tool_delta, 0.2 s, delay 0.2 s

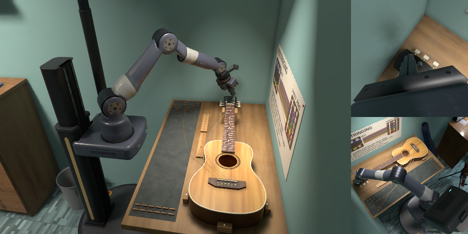R 297 718 1354, 45 86 24, 63 -12 -77, 1. Base. Camera 816, -2 54 84, 100 4 0

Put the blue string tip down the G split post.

R500500500500500500508 B500500500
